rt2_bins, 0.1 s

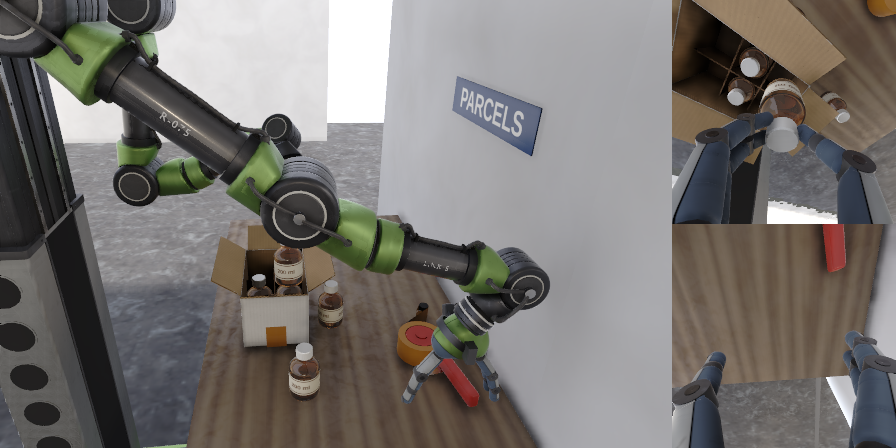R 623 -275 162, 0 0 -100, 100 0 0, 126, tips 0 -75 146, 12 74 147, -12 74 147. L 365 101 270, -12 -14 -98, 49 -87 7, 25, tips 0 21 144, 12 -20 146, -12 -22 147. Base. Camera 342 -813 744, 13 89 -43, 99 -13 3

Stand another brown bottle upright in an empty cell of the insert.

0 128 128 128 128 128 128 0 128 128 128 128 128 128 128 128 128 128 128 118 128 128 128 235 128 128 128 128 128 128 128 128 128 128 128 128
